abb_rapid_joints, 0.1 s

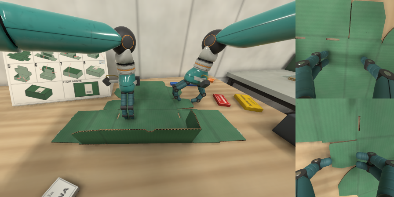R joints 80 44 -81 65 99 -64 -58, 564 -166 20, 0 22 -97, -1 97 22, 52, tips 0 -37 131, 12 32 131, -12 32 130. L joints 76 30 -69 72 73 -83 -123, 515 69 19, -1 0 -100, 100 1 -1, 80, tips 0 49 146, 12 -48 146, -12 -48 146. Torso joints 476. Base. Head 0 33. Camera 195 -1 270, 84 0 -54, 0 -100 0
T_ROB_R: MoveAbsJ [79.9,43.8,-81.5,64.5,99.5,-64.3,-57.7], vmax, fine, tool0;
T_ROB_R: g_MoveTo 52.4;
T_ROB_R: Set_thumb [0.0,-37.5,130.8];
T_ROB_R: Set_index [11.5,32.0,130.6];
T_ROB_R: Set_middle [-11.5,32.1,130.3];
T_ROB_L: MoveAbsJ [76.2,29.9,-69.4,72.4,73.5,-82.6,-122.9], vmax, fine, tool0;
T_ROB_L: g_MoveTo 79.9;
T_ROB_L: Set_thumb [0.0,49.0,145.6];
T_ROB_L: Set_index [11.5,-48.2,146.4];
T_ROB_L: Set_middle [-11.5,-47.9,146.4];
Set_torso [476.4];
Set_base [0.0,0.0,0.0];
Set_head [0.0,33.0];

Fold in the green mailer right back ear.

T_ROB_R: MoveAbsJ [81.6,44.3,-80.7,66.0,99.8,-65.7,-56.3], vmax, fine, tool0;
T_ROB_R: g_MoveTo 36.4;
T_ROB_R: Set_thumb [0.0,-27.5,128.8];
T_ROB_R: Set_index [11.5,31.9,131.2];
T_ROB_R: Set_middle [-11.5,31.6,130.9];
T_ROB_L: MoveAbsJ [75.1,29.6,-70.2,72.0,72.3,-81.1,-122.9], vmax, fine, tool0;
T_ROB_L: g_MoveTo 65.2;
T_ROB_L: Set_thumb [0.0,41.5,145.5];
T_ROB_L: Set_index [11.5,-42.4,148.0];
T_ROB_L: Set_middle [-11.5,-42.9,148.4];
Set_torso [475.1];
